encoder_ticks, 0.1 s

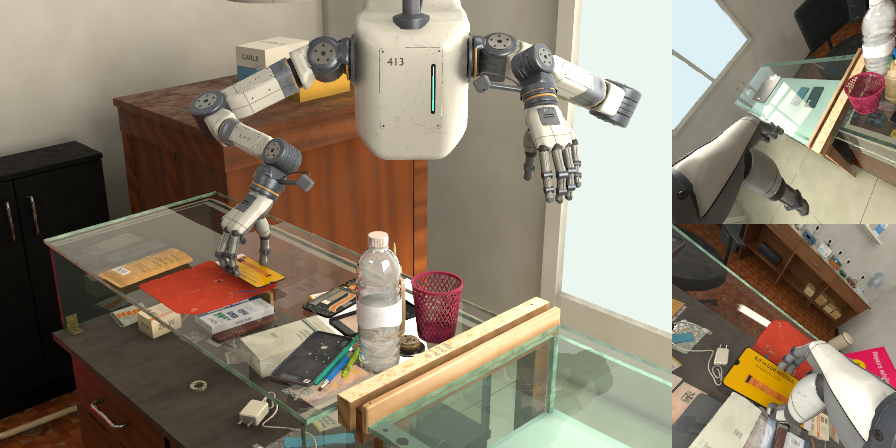R joints 29 66 -51 120 25 -87 97, 403 -316 33, 1 0 -100, 68 -73 0, 52, tips 15 13 125, 24 79 126, 6 81 125, -10 41 61, -21 40 55. L joints 59 58 -43 122 51 -100 60, 451 232 214, 0 0 -100, -97 -25 0, 96, tips 15 12 123, 21 -106 124, 4 -106 125, -13 -107 122, -28 -104 102. Torso joints 625. Camera 1953 12 738, -92 -9 -37, -9 100 -3
2374,2802,1470,3410,2331,1056,3149,52,15,13,125,24,79,126,6,81,125,-10,41,61,-21,40,55,2720,2705,1564,3435,2633,913,2733,96,15,12,123,21,-106,124,4,-106,125,-13,-107,122,-28,-104,102,625

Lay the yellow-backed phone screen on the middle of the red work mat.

2373,2841,1486,3358,2364,1145,3088,38,15,16,124,24,77,125,6,80,125,-11,41,60,-21,40,56,2720,2705,1564,3435,2633,913,2733,96,15,12,123,21,-106,124,4,-106,125,-13,-107,122,-28,-104,102,625
